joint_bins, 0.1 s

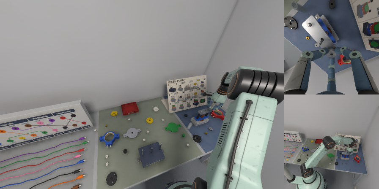R joints 53 39 75 6 63 9, 352 -476 155, 0 1 -100, 42 -91 -1, 20, tips 0 -17 147, 16 9 147, -16 9 146. Torso joints 289. Base. Camera 53 183 700, 73 -24 -64, -32 -95 0

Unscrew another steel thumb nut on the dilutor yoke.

128 128 128 128 128 86 8 128 128 128 128 128 128 128 128 128 128 128 128 128
